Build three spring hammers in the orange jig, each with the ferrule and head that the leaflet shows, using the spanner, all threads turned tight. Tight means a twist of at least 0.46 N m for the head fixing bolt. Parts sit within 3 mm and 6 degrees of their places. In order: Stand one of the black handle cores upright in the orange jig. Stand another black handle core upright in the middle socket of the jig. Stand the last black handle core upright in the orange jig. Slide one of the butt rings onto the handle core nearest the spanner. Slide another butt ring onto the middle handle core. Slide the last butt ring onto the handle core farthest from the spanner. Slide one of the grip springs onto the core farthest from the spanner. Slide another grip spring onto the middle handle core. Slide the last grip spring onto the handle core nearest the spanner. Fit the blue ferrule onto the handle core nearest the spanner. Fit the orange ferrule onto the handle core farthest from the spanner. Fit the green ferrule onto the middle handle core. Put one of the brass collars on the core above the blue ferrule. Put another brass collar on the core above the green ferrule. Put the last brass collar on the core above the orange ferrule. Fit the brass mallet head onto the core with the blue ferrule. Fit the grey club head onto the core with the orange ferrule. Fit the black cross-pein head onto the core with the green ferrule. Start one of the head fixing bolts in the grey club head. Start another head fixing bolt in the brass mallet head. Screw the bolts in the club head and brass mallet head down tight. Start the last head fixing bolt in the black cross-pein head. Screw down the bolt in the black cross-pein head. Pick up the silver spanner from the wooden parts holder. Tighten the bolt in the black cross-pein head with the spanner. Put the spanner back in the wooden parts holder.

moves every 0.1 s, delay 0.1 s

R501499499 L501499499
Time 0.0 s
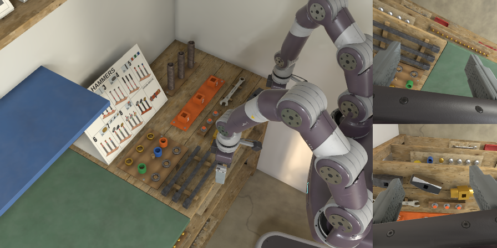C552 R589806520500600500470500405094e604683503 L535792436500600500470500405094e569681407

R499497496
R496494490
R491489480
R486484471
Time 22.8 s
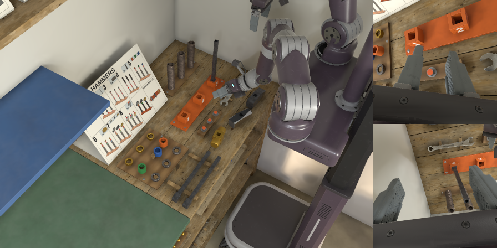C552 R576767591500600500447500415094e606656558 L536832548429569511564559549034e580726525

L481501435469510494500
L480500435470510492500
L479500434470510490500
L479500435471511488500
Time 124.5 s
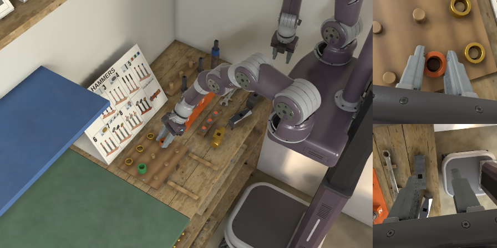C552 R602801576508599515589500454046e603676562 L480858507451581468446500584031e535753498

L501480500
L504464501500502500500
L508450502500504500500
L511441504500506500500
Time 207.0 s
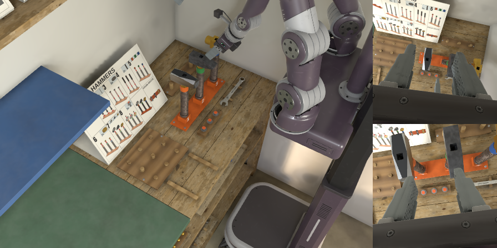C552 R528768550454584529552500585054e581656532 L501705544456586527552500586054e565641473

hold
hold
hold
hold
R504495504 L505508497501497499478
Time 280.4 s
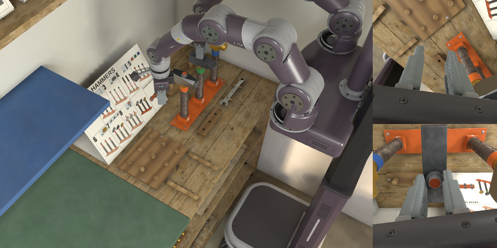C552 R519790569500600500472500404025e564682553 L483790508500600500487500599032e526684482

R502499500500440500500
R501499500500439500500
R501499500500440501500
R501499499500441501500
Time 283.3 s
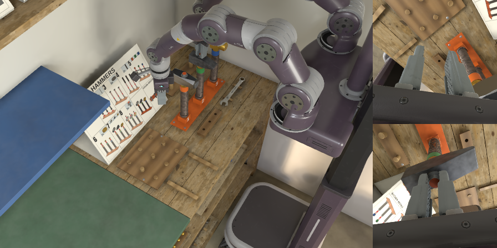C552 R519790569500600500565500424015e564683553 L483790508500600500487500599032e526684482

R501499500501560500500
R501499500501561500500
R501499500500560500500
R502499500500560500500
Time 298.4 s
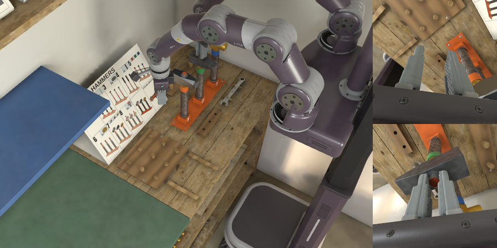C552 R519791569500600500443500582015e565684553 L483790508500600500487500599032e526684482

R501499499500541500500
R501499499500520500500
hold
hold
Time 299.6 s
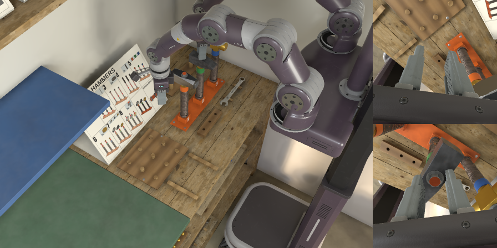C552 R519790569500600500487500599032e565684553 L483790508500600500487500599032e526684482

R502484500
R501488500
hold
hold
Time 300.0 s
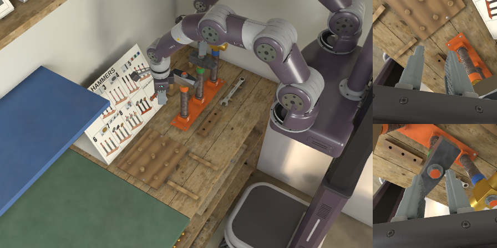C552 R519784569500600500487500599032e567680552 L483790508500600500487500599032e526684482

hold
R515494500498496500500
R532491500495491500500
R547498498491487501500
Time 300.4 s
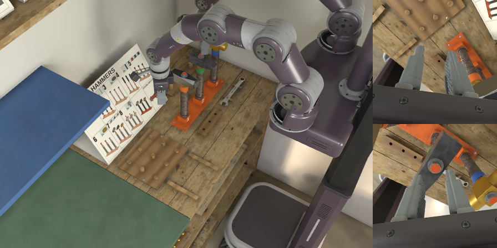C552 R523783569500600498483502598032e568678553 L482790508500600500487500599032e526684482

R557508495489483502500
R558520492489482504500
R554530489489482506500
R544539489490482507500
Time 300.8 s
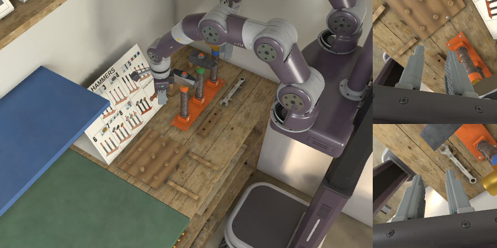C552 R545789566497598482459515590032e577672558 L483790508500600500487500599032e526684482

R536545491492482508500
R528552495494483509500
R519555500496485511500
R509558507497485512500
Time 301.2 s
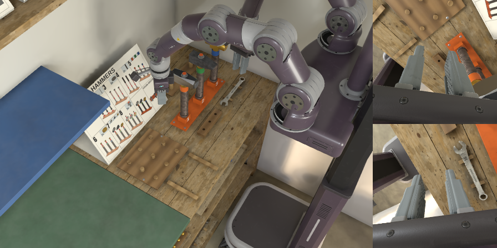C552 R559810563491595470436518575032e581686567 L483790508500600500487500599032e526684482

R498557514498486512500
R487555519500486512500
R479552522502487511500
R480544519503490509500
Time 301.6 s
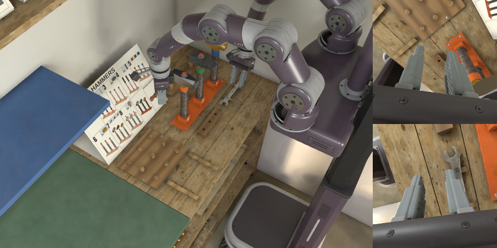C552 R556834570482592465420507560032e584713574 L483790508500600500487500599032e526684482

R485533513502494506500
R492518507502497504500
hold
R499499500
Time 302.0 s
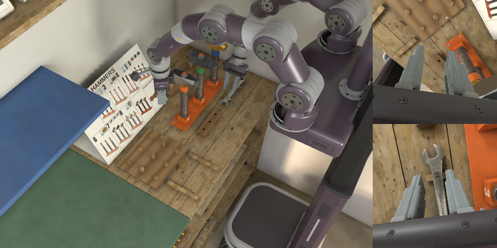C552 R551846574479591465415501553032e585730575 L483790508500600500487500599032e526684482

hold
hold
hold
R499499500
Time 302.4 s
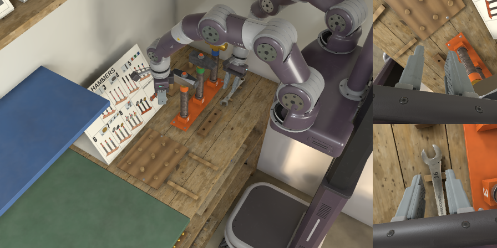C552 R551846574478591466415500553032e585730575 L483790508500600500487500599032e526684482

R499499500
hold
hold
R502509500500501500500
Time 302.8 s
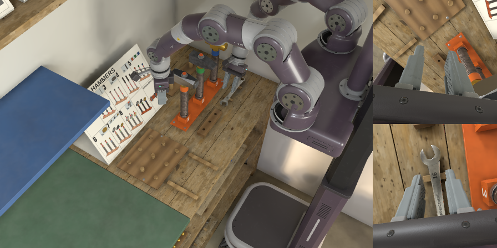C552 R551846575478591466415500553032e584731575 L483790508500600500487500599032e526684482

R503519500
R504522500
R503520500
R502517499
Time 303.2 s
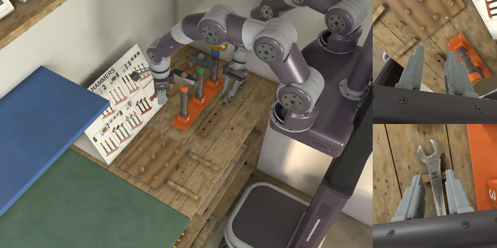C552 R552854575478591466416500554032e585737575 L483790508500600500487500599032e526684482

R501514499
R500507499
hold
R501499500
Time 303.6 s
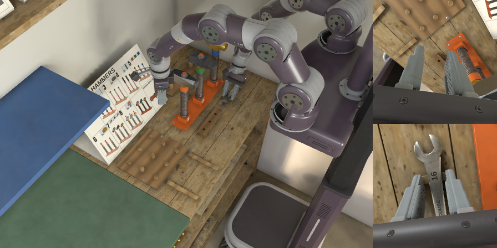C552 R552859575478591466416500554032e586744574 L483790508500600500487500599032e526684482

R501499500500501500468
hold
hold
hold
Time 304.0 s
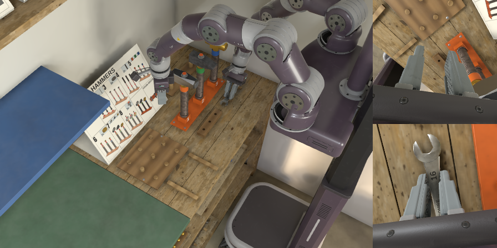C552 R552859575478591466416500555017e587744574 L483790508500600500487500599032e526684482

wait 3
R501499499
hold
hold
R502490498
R502480497
R505467490
R509458481500499500500
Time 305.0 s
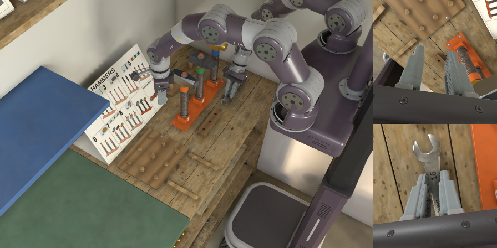C552 R552855574478591466416500555017e586739574 L483790508500600500487500599032e526684482

R509451473
R506450469
R501448467
R496449467
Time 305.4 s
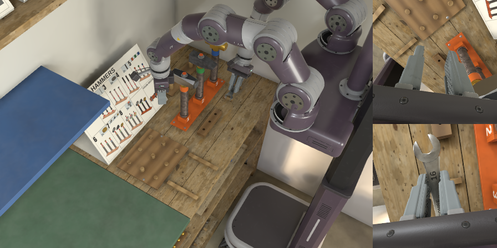C552 R555836565477592467416499555017e585718570 L483790508500600500487500599032e526684482

R491450469499501499500
R487449471500502498500
R483448475501503497500
R480448478502504496500
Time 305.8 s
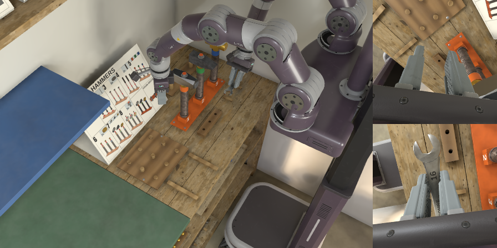C552 R551815552478592468417500556017e584696559 L483790508500600500487500599032e526684482

R476448483503506496500
R471451487503507497500
R464456491503507499500
R456463494503507500500
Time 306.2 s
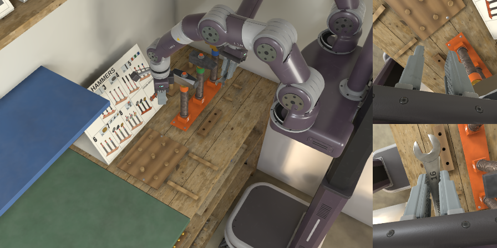C552 R541793544480594474422501563017e580676550 L483790508500600500487500599032e526684482

R450477494502507501500
R446488494502507502500
R455496495501506502500
R468499496501505502500
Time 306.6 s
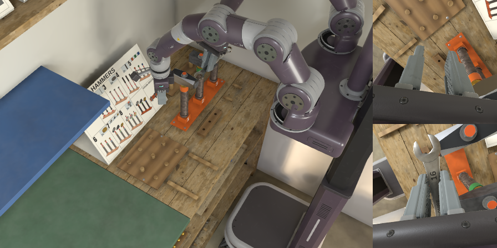C552 R520783542478595479429499571017e572672545 L483790508500600500487500599032e526684482

R484500498
hold
hold
hold
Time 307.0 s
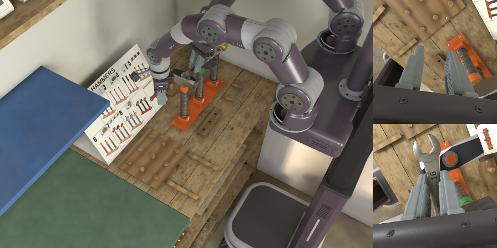C552 R511783541476595481432497574017e568674543 L482790508500600500487500599032e526684482

R501499500
hold
hold
R501499500
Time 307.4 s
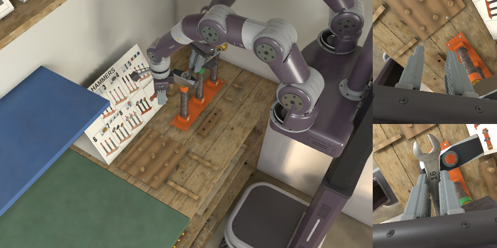C552 R511783541476595481432497574017e568674543 L483790508500600500487500599032e526684482

hold
hold
R503502513
R505504525500500501500
R506505530
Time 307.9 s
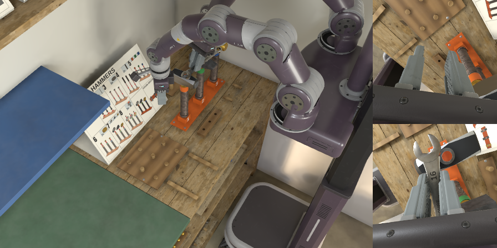C552 R512784544476595481432497573017e568675544 L483790508500600500487500599032e526684482

R506506529
R504509521500499500500
R502510511
R499507500
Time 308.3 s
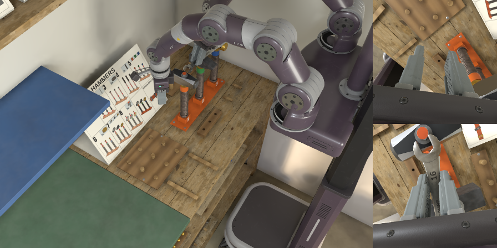C552 R513788555475595480431497573017e569678552 L483790508500600500487500599032e526684482

R497502494
R497499492500502500500
R499499493500503500500
R500499495500502500500
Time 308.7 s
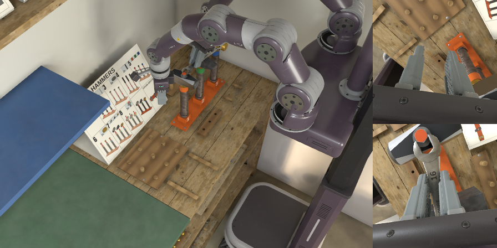C552 R512789553475595481433497574017e568680551 L483790508500600500487500599032e526684482

R501499496500502500500
R501499497500502500500
hold
hold
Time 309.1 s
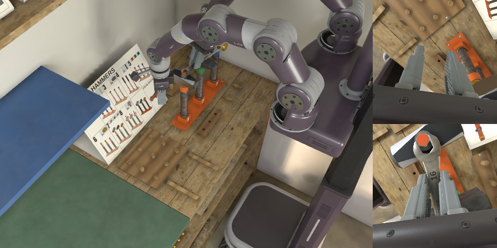C552 R512789552475595481435497576017e567680550 L483790508500600500487500599032e526684482

R501499498500503501500
R502499497500506501500
R503499497500509500500
R504499496501510500500
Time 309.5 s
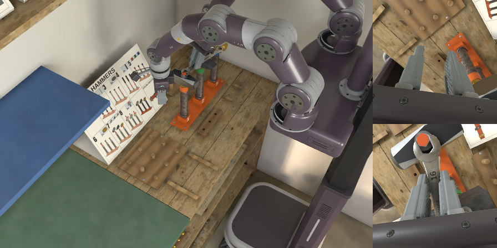C552 R512789551473595482439497579017e568680550 L483790508500600500487500599032e526684482

R504499495501511500500
R504499495500513501500
R504499495500513501500
R504498494500513500500
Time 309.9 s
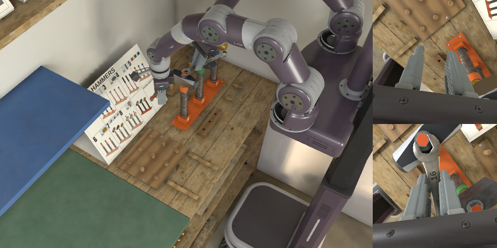C552 R513789550471595487453497588017e568678547 L483790508500600500487500599032e526684482

R503498494500513500500
R502499494500514501500
R502499494500514501500
R503498494500513500500
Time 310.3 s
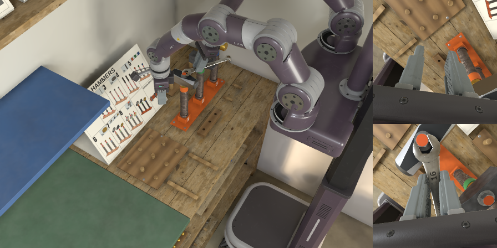C552 R514789547469595493470497595018e568676544 L483790508500600500487500599032e526684482

R502498496500509500500
hold
hold
R502499501499500500500
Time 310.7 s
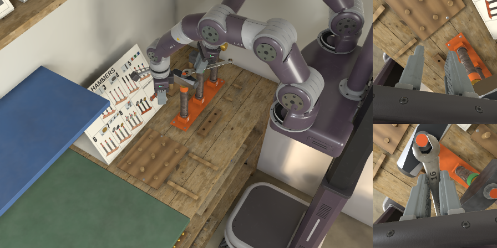C552 R515789546469595496478497597018e568675542 L483790508500600500487500599032e526684482

R503499503500498500500
R504499504500497501500
R504499504500495501500
R503498505500494500500
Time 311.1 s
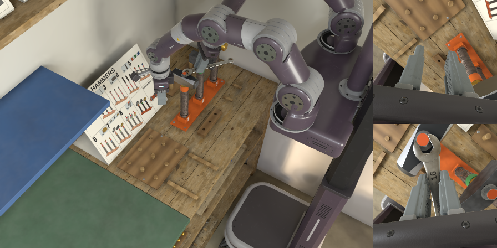C552 R516789547468595494474497596017e569675543 L482790508500600500487500599032e526684482

R503498505500494500500
R504500503500498500500
R504499501501502500500
R505499499501504500500
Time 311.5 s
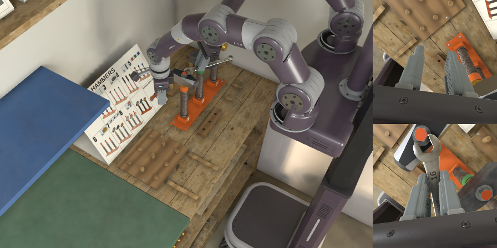C552 R516789549469595492468497595017e570676545 L483790508500600500487500599032e526684482

R505499498500505500500
hold
hold
R502499500
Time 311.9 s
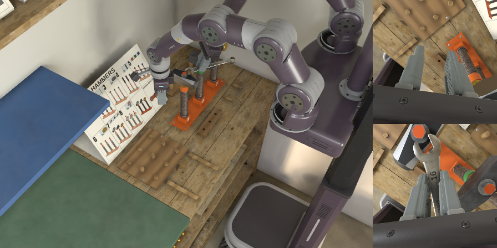C552 R517789549469595494473497596017e570675544 L483790508500600500487500599032e526684482

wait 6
R502499500
hold
hold
R502492500503490500500
R501487500507477500500
R500488501512462500500
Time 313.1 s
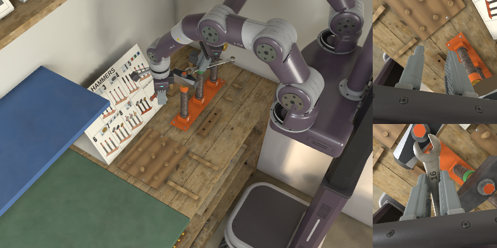C552 R518788549469595494468495595017e571674544 L483790508500600500487500599032e526684482

R501493501516450500500
R500495502518445500500
R500495502517444499500
R501496503517445499500
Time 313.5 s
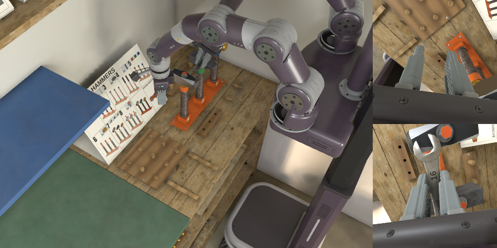C552 R517785549473596496417478551017e571672544 L483790508500600500487500599032e526684482

R501496503517445499500
R501495503516445498500
R501495504516444497500
R501495504516444497500
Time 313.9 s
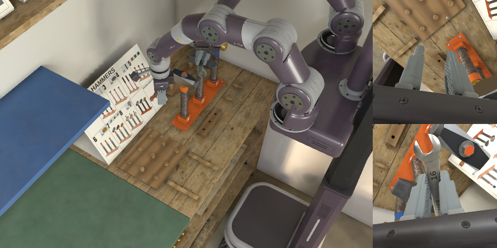C552 R517783551477597500408478468017e571672543 L483790508500600500487500599032e526684482

R501495505516444497500
R502496505516444497500
R502496505516443496500
R503497505516445495500
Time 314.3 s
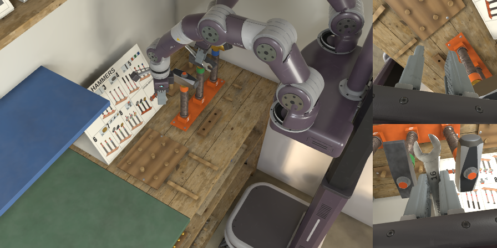C552 R517782553480598506463498407017e571671542 L483790508500600500487500599032e526684482

R503497505517444495500
R503498505517444494500
R503499505516445493500
R504501505516445492500
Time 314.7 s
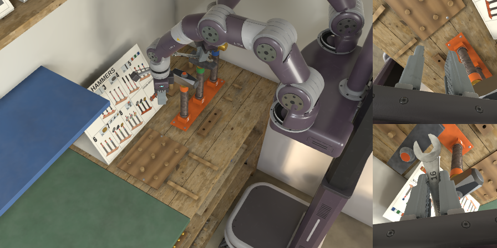C552 R518781555480597514545521413017e571670540 L483790508500600500487500599032e526684482

R503501505517445492500
R502501504518445492500
R502502503518446491500
R502503503518446490500
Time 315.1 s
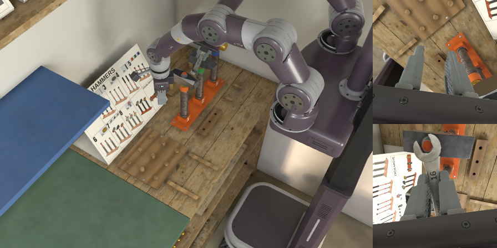C552 R518782558478595522595526480017e571670539 L483790508500600500487500599032e526684482

R501502503518448490500
R500502502516456491500
R500503501512467493500
R501502501506482496500
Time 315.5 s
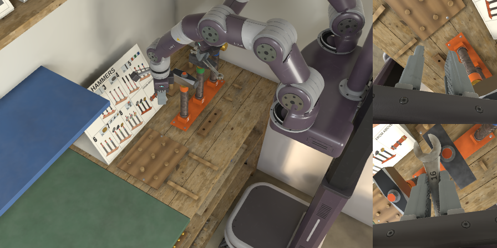C552 R518783559474592529583506556017e571672537 L483790508500600500487500599032e526684482

hold
hold
R502498500500500501500
hold
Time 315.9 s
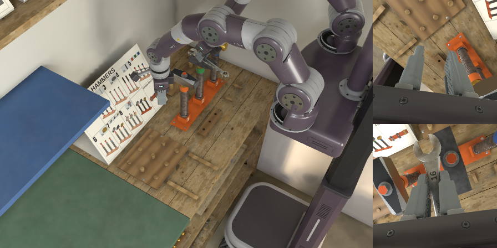C552 R518784559473592529573500568017e570673537 L483790508500600500487500599032e526684482

hold
R514503499500499500500
R527506498
R532506498500498500500
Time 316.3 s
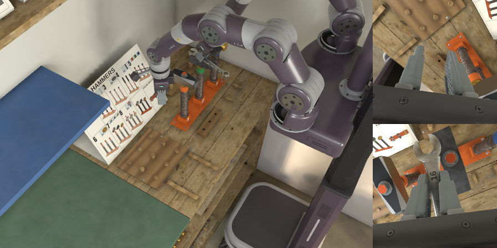C552 R520785559472591530572500569017e572673537 L482790508500600500487500599032e526684482

R532506498499498499500
R523509500
R512511501
R501508503
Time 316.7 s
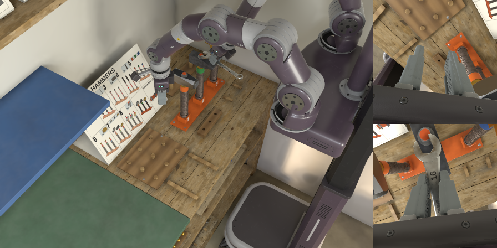C552 R531788558471591528570500571017e580674537 L483790508500600500487500599032e526684482

R495503504
R494500503
R495498502501502500500
R497498501501503500500
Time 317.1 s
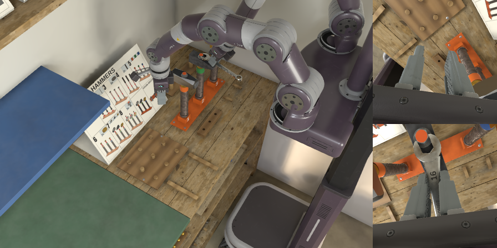C552 R530790560472592528571500571017e578676538 L482790508500600500487500599032e526684482

R497498500500502501500
R499499500
hold
R501499500500500500500
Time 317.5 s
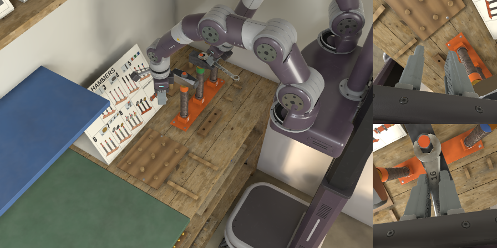C552 R528790560472591530573500568017e577676538 L483790508500600500487500599032e526684482

hold
hold
R501499499500503500500
R500499498500506500500
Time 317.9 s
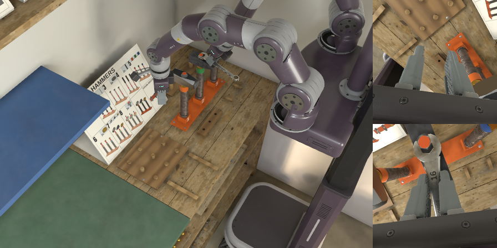C552 R528790560472591530573500568017e577676538 L483790508500600500487500599032e526684482

R499499497500508500500
R498499497500510500500
R497499496500512500500
R497499496500513500500
